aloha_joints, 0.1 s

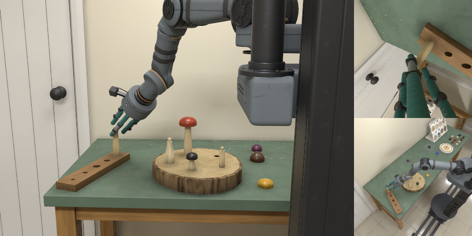R joints -77 41 80 75 -13 -29 109, 591 566 942, 52 56 -65, -44 -48 -76, 40. Torso joints 932. Base. Camera -705 279 1274, 97 6 -22, 6 -100 0
[-1.347, 0.721, 1.388, 1.302, -0.235, -0.498, 1.899, 0.32, 0.932, 0.000, 0.000, 0.000]

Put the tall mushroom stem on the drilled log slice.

[-1.322, 0.678, 1.431, 1.228, -0.229, -0.464, 1.892, 0.32, 0.932, 0.000, 0.000, 0.000]
